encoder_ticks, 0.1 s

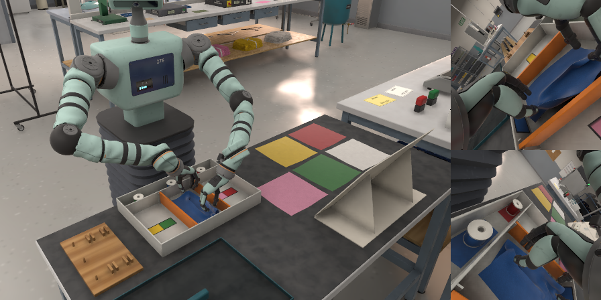R joints 61 50 -86 107 90 -38 -16, 359 -60 52, 0 2 -100, 1 100 2, 23, tips 13 22 104, 18 57 105, 3 58 106. L joints 61 15 -62 58 106 -62 -35, 492 -61 52, 0 -3 -100, 1 100 -3, 24, tips 13 -21 105, 18 -57 106, 3 -57 105. Torso joints 316. Base. Camera 1306 -686 856, -66 56 -50, 65 76 0
2738,2612,1073,3271,3076,1615,1872,23,13,22,104,18,57,105,3,58,106,2747,2222,1340,2708,3249,1342,1650,24,13,-21,105,18,-57,106,3,-57,105,316,0,0,2048

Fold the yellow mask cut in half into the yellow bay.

2756,2625,1078,3292,3088,1602,1889,23,13,22,104,18,58,105,3,58,105,2761,2241,1335,2740,3259,1332,1678,24,13,-21,104,18,-57,105,3,-57,105,316,0,0,2048
